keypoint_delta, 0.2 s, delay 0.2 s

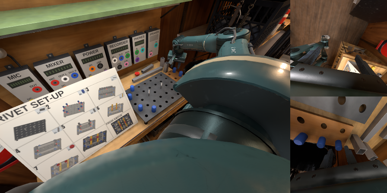R 217 464 710, 13 94 32, -93 0 37, 37. L -387 339 -150, 0 100 1, -70 -1 71, 110. Base. Head -49 48. Camera 552, 0 74 67, 100 0 0

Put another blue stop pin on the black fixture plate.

R502525508 L500500500 B500500500
